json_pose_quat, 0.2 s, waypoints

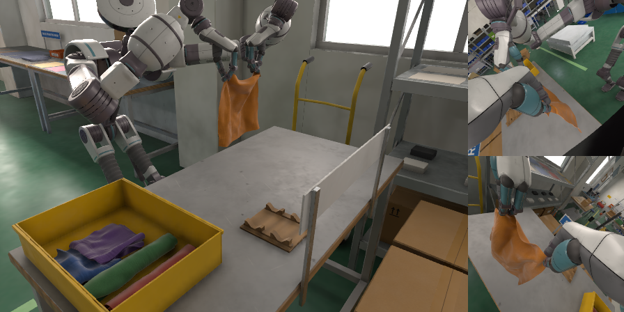R 721 -15 1213, 0 -1 -100, 90 43 0, 0, tips 18 58 151, 27 68 156, 5 60 154. L 717 183 1214, 0 0 -100, 25 97 0, 0, tips 21 -53 154, 28 -70 155, 5 -62 154. Base. Camera 1521 -954 1465, -57 71 -42, 78 63 1
{"right": {"position": [0.721, -0.015, 1.213], "rotation": [0.000, 0.534, 0.846, -0.003], "gripper": 0.000, "thumb": [0.018, 0.058, 0.151], "index": [0.027, 0.068, 0.156], "middle": [0.005, 0.060, 0.154]}, "left": {"position": [0.717, 0.183, 1.214], "rotation": [0.002, -0.126, -0.992, -0.001], "gripper": 0.000, "thumb": [0.021, -0.053, 0.154], "index": [0.028, -0.070, 0.155], "middle": [0.005, -0.062, 0.154]}, "base": [0.000, 0.000, 0.000]}

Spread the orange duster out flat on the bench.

{"right": {"rotation": [0.000, 0.533, 0.846, -0.004], "thumb": [0.025, 0.081, 0.140], "index": [0.029, 0.046, 0.146], "middle": [0.007, 0.051, 0.150]}, "left": {"thumb": [0.025, -0.084, 0.140], "index": [0.029, -0.049, 0.146], "middle": [0.006, -0.053, 0.149]}}
